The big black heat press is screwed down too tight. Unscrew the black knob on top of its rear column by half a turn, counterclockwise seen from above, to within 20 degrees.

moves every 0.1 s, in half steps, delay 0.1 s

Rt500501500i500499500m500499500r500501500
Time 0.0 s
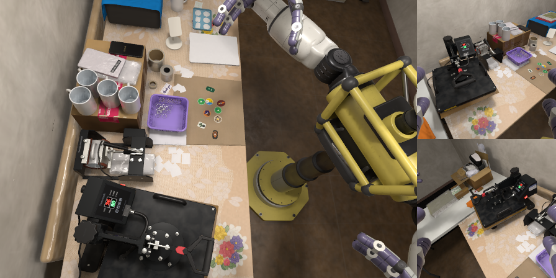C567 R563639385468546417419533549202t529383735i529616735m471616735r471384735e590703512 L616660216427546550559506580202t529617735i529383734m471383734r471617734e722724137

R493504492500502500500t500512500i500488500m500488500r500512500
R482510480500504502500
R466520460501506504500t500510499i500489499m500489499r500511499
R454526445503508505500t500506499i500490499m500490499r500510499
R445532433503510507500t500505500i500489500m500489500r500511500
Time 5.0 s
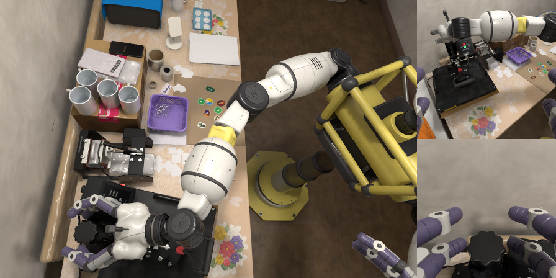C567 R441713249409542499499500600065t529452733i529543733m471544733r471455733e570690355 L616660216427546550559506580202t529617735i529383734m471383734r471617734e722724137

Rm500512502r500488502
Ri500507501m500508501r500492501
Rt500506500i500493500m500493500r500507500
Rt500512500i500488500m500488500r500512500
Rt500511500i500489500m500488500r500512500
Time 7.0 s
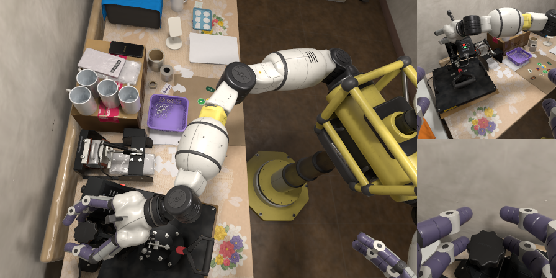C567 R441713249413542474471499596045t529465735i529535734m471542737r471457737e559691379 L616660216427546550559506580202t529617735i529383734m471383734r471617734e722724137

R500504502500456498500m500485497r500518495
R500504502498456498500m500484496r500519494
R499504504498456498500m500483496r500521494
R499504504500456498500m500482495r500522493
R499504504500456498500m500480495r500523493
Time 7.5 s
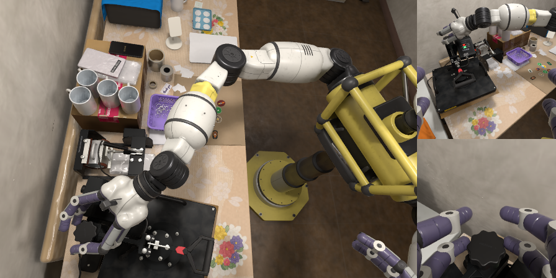C567 R441713248428542445439499579045t529465735i529535734m471542736r471458737e553694399 L616660216427546550559506581202t529617735i529383734m471383734r471617734e722724137

R499504504498458498500m500479494r500524492
R499504504498460498500m500478494r500525491
R499504504500460500500m500477493r500526491
R499502506500462500500m500476493r500528490
R499502506498468500500m500474492r500528490
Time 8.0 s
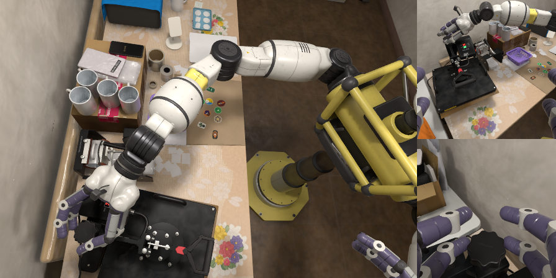C567 R442713247451543424416499554045t529465735i529535734m471542736r471458736e552700404 L616660216427546550559506581202t529617735i529383734m471383734r471617734e722724137

R499502504498474500500m500473492r500530490
R501502504498482500500m500472491r500531489
Rm500471491r500532489
Rm500470491r500533488
Rm500469490r500534488
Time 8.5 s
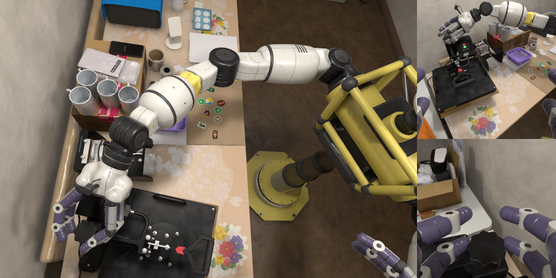C567 R442714247461541418409500542045t529465735i529535734m471542736r471458736e552705401 L616660216427546550559506580202t529617735i529383734m471383734r471617734e722724137

R501500504t500498500i500503500m500470490r500533488
Rt500486500i500515500m500482492r500521490
Rt500485500i500516500m500486492r500518490
Rm500487493r500516491
Rt500496500m500488495r500514493
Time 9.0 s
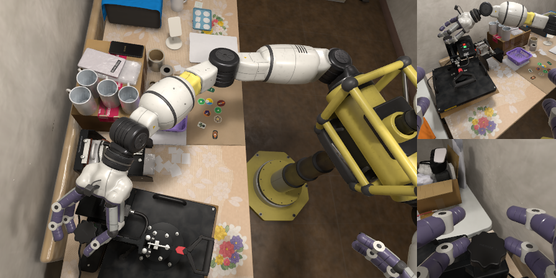C567 R442714246461541418410500543075t529450735i529550734m471543732r471459732e552705401 L616660216427546550559506581202t529617735i529383734m471383734r471617734e722724137

Ri500501500m500489496r500512495
Rm500490497r500511496
R504498511502504498500t500496500i500503500m500496498r500505497
R504498511502512498500m500498499r500502498
R504498511502522498500i500503500m500500499r500500499
R505498507502528498500m500502501r500499500e499470522
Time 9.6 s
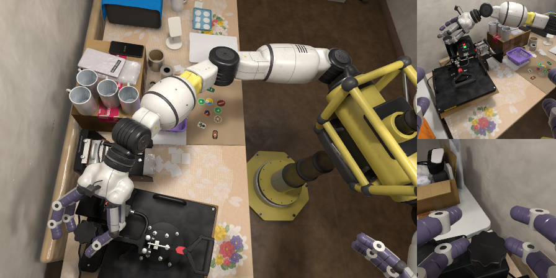C567 R442714247456541420412500548082t529446735i529553734m471544732r471456731e552702405 L616660217427546550559506580202t529617735i529383734m471383734r471617734e722724137

R505498505502532498500m500504502r500499501e499480506
R505498503502534498500m500506502r500497501
R506500501502536498500m500507502r500496502
R507500497502536500500m500507501r500495502
R507500497502538500500r500494502e510472461
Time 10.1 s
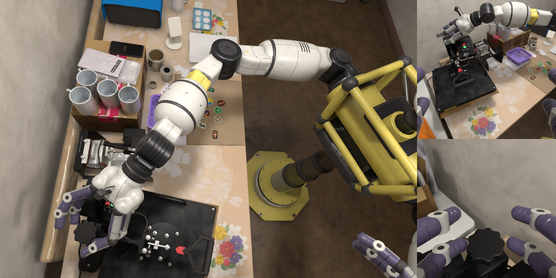C567 R442714249435542437431501572083t529445735i529554734m471551734r471451733e552697403 L616660216427546550559506580202t529617735i529383734m471383734r471617734e722723137

R507500497502540500500r500495501
R507500497502540500500
R507500495502540500500
R505500495502540500500
R506500493502540500500
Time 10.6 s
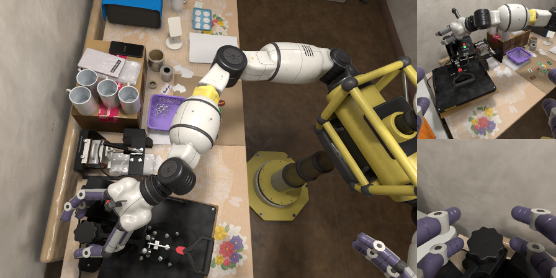C567 R443713250417542463460501592084t529445735i529554734m471554734r471446735e556692387 L616660217427547550559506580202t529617735i529383734m471383734r471617734e722723137

R508502493502540500500t500501500i500498500m500498500r500502500
R508502493502540500500t500506499i500491499m500491499r500509499
R508500493504538501500t500502500i500497500m500498500r500503500
R508500493504532501500i500501500r500499500
R505502495502522500500i500503501
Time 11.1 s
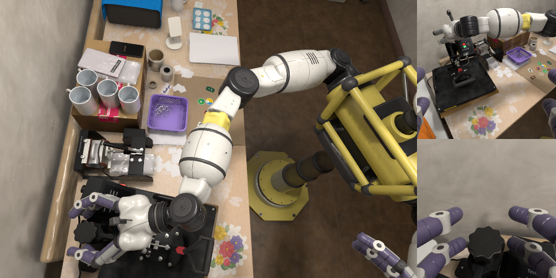C567 R444713250410542493492501600075t529449734i529550734m471550734r471450734e567690362 L616660216427547550559506580202t529617735i529383734m471383734r471617734e722723137

R502502498502512500500r500498500
hold
hold
Rt500508500i500495500m500492500r500508500
Rt500510500m500490500r500510500
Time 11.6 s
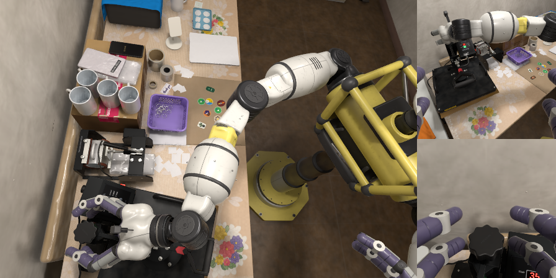C567 R444713250409542500500500600078t529448735i529552735m471552734r471448734e570690356 L616660216427546550559506580202t529617735i529383734m471383734r471617734e722724137

Rt500505500i500494500m500496500r500505500
Rt500504500i500494500m500496500r500504500
Ri500494500m500500501r500499500
Rt500504499i500495499m500495499r500506499
Rt500509498i500488497m500486497r500515497
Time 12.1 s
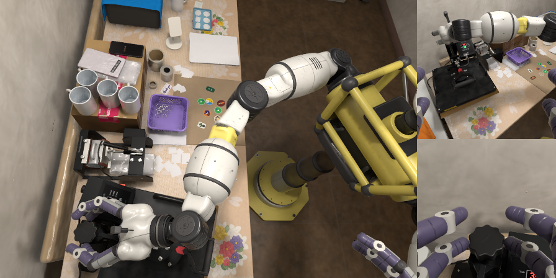C567 R444713250409542500500500600059t529458735i529543735m471544735r471455735e570690356 L616660216427546550559506580202t529617735i529383734m471383734r471617734e722724137

Rt500499500i500499500m500498500r500503500
Rt500503501i500497501m500501500r500499500
Rt500501500i500499500m500495499r500505499
R500500502500498500500t500511497i500485496m500483496r500517496
R500500502500496500500t500517494i500474491m500470491r500530491
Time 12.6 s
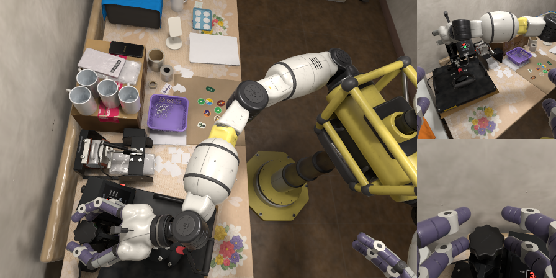C567 R444713250409542500500500600047t529464734i529536734m471543734r471456734e569690357 L616660216427546550559506580202t529617735i529383734m471383734r471617734e722724137

R500500502500492500500t500520493i500471489m500464488r500537488
R500500502500490500500t500512496i500482493m500466489r500536488
R500500502500484500500t500485506i500522508m500496501r500506500
R499500504500478500500m500493501r500509500
R499500506500470498500m500492501r500511500
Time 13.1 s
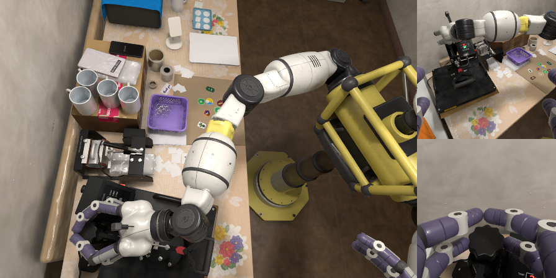C567 R444713250409542492491500600023t529473732i529521730m471542735r471456735e564690367 L616660216427546550559506580202t529617735i529383734m471383734r471617734e722724137

R494502507500462498500m500490500r500514499
R492502507498458498500i500502501m500488499r500515498
R492502509498456500500m500487498r500516497
R492504507498456500500m500486498r500518496
R491504506498456500500m500484497r500519495
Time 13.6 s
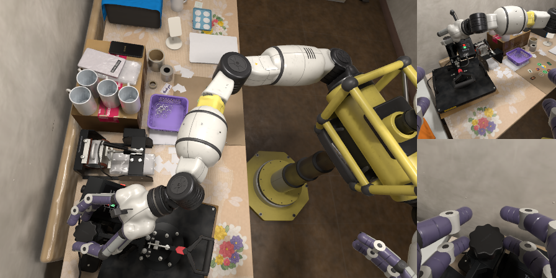C567 R445713250417542464460499592045t529465734i529536735m471542736r471457737e555692392 L616660216427546550559506581202t529617735i529383734m471383734r471617734e722724137

R491504506498456498500m500483497r500520494
R491504506498456498500m500482496r500522494
R491504504498456500500m500481496r500523493
R491504504498458500500m500480495r500524492
R491504504498458500500m500478495r500525492
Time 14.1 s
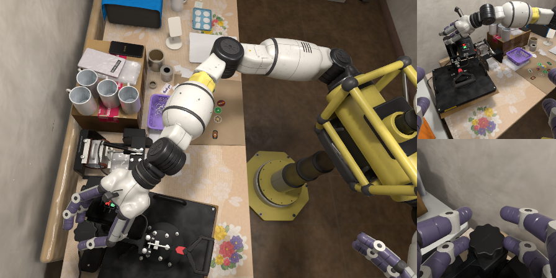C567 R444713250436543437430499571045t529465734i529535735m471542736r471457737e552695408 L616660217427546550559506580202t529617735i529383734m471383734r471617734e722724137

R491504504498460500500m500477494r500527491
R491502504498462500500m500476494r500528491
R493502503496468501500m500475493r500529490
R494502501496476501500m500474493r500530490
R496502499498486500500m500473492r500532489
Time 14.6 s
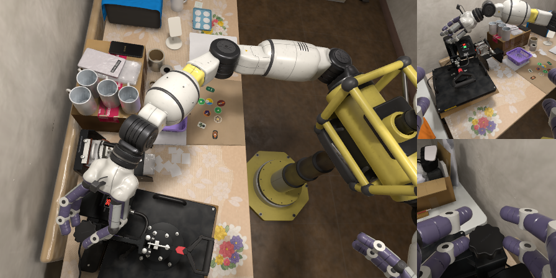C567 R444713251458543420411500546045t529465734i529535735m471541736r471458736e551703407 L616660216427546550559506581202t529617735i529383734m471383734r471617734e722724137

Rm500472492r500533489
Rm500471492r500535488
Rm500470491r500536487
R498502500t500495500i500505500m500474492r500532488
Rt500484500i500516500m500486493r500521490
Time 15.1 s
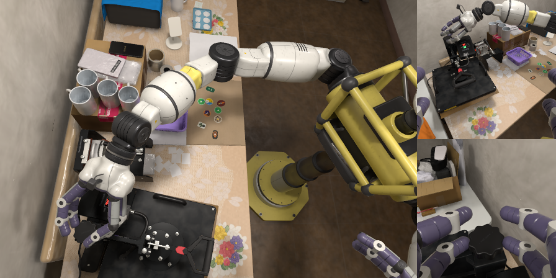C567 R444713251461543418410500543046t529464734i529535735m471541736r471457736e551704406 L616660217427546550559506580202t529617735i529383734m471383734r471617734e722724137

Rm500488493r500519490
Rm500490494r500518491
R500500502500498500500m500491496r500516493
Rm500492498r500514494
Rt500498500i500502500m500495499r500510496 L500500500
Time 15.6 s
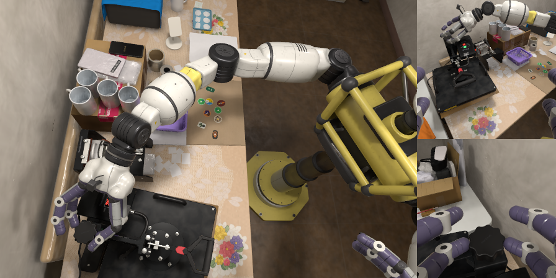C567 R444714250462542418409500542077t529449734i529551735m471543732r471458732e551704406 L616660216427546550559506580202t529617735i529383734m471383734r471617734e722724137

R499498504500504500500t500496500i500504500m500499500r500506497
R502498502500512500500t500497500m500501500r500504498
R502498500500522500500i500502500m500503501r500502499
R502500498500530498500m500505501r500500501
R503498497502534500500m500508502r500498502 L500500500
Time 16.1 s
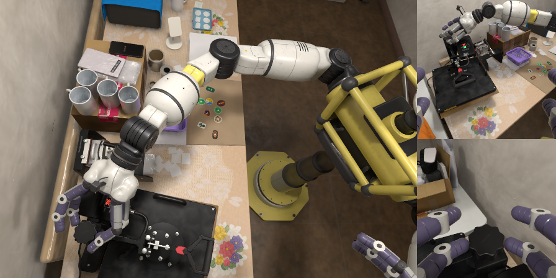C567 R444714250450542424417501556083t529446734i529555735m471546733r471456731e552699409 L616660216427546550559506580202t529617735i529383734m471383734r471617734e722724137

R501500494502534500500m500508502r500496502e505464487
R502500492502534500500m500506501r500496502
R500502492502536500500r500495502
R502500490500538500500r500495502
R500500492500538500500r500495501
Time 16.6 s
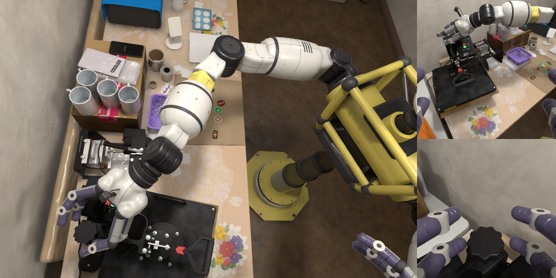C567 R443714249428542444439501579084t529445734i529555735m471554734r471449734e553692402 L616660216427546550559506580202t529617735i529383734m471383734r471617734e722724137

R500498492502538500500
R499500494502538500500
R499500494502540500500
R499502494502540500500r500499500
R500502492502540500500t500502500i500497500m500497500r500503500
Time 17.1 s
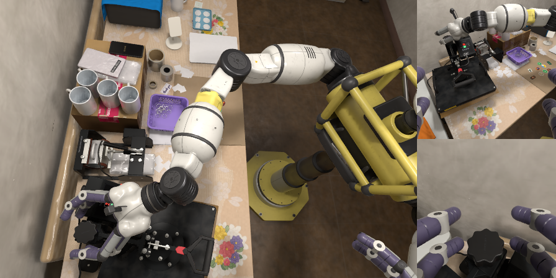C567 R441713249414542471469501595084t529445734i529555735m471555734r471446735e558689382 L616660216427547550559506580202t529617735i529383734m471383734r471617734e722723137

R499502494502540500500t500508499i500488498m500489499r500512498
R501502496502536500500t500503499i500495499m500495499r500505499
R503502497502528500500t500499500i500502500m500501500r500498500
R502504498502520500500t500497501m500505501
R502504500
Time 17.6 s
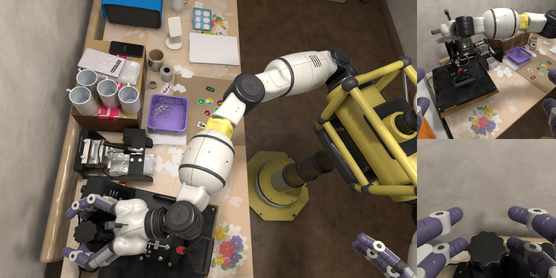C567 R441713249409542495495501600078t529448734i529551734m471551734r471449734e568689359 L616660216427547550559506580202t529617735i529383734m471383734r471617734e722723137

hold
hold
Rt500510500i500490500m500490500r500510500
Rt500506499i500492499m500491499r500508499
Rt500503500i500497500m500496500r500503500
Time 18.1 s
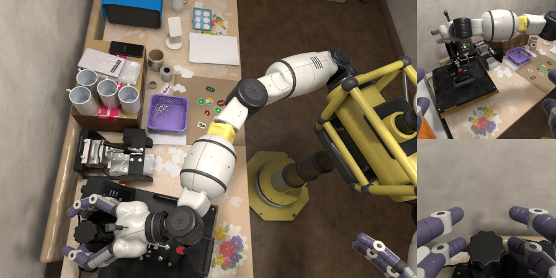C567 R441713250409542497496500600065t529455734i529546734m471545734r471454734e569689358 L616660216427546550559506580202t529617735i529383734m471383734r471617734e722724137

Rt500501500i500500501m500499500r500501500
Rt500510498i500487497m500487497r500514497
R500500500t500520495i500473493m500473493r500527493
R500500500t500523493i500467489m500466489r500535489
Rt500493503i500509504m500500501r500502501
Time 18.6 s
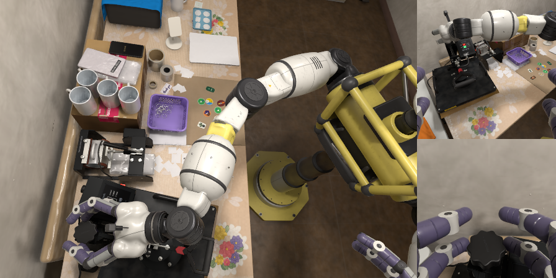C567 R441713250409542497496500600023t529473729i529521728m471541734r471457734e569689358 L616660216427546550559506580202t529617735i529383734m471383734r471617734e722724137

Rt500490504i500512506m500498500r500502500
R500500500500498500500t500498502i500503503m500487497r500513497
R500500500500496500500t500516495i500478493m500473492r500527492
R500500500500496500500t500522493i500470489m500464488r500536489
R500500500500494500500t500514495i500479492r500535489
